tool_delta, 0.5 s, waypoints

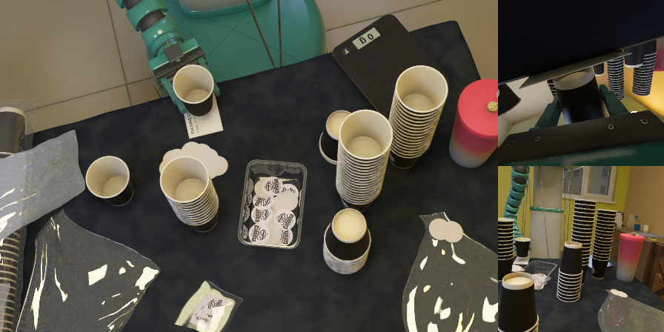R -224 1529 693, 48 -7 -87, 88 0 48, 67. Camera 1596, -7 94 33, 100 8 0

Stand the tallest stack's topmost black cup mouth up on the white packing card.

R507501499491501501499
